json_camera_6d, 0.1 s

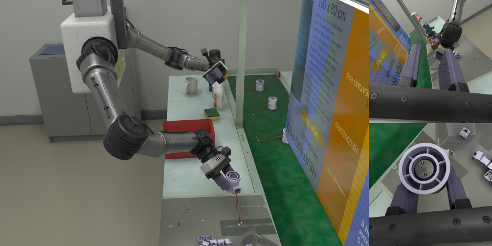R 154 203 1304, 61 79 -5, -60 42 -68, 41. L 119 -187 1541, -17 36 -92, -73 58 36, 29. Base. Camera 1712, -4 -88 -47
{"right": {"position": [0.154, 0.203, 1.304], "rotation": [0.518, -0.445, -0.731, -0.601, 0.419, -0.681], "gripper": 0.041}, "left": {"position": [0.119, -0.187, 1.541], "rotation": [-0.659, -0.734, -0.163, -0.732, 0.578, 0.361], "gripper": 0.029}, "base": [0.000, 0.000, 0.000]}

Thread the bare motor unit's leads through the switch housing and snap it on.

{"right": {"position": [0.159, 0.239, 1.309], "rotation": [0.466, -0.478, -0.744, -0.655, 0.378, -0.654], "gripper": 0.031}, "left": {"position": [0.119, -0.187, 1.541], "rotation": [-0.659, -0.734, -0.162, -0.732, 0.578, 0.361], "gripper": 0.029}, "base": [0.000, 0.000, 0.000]}
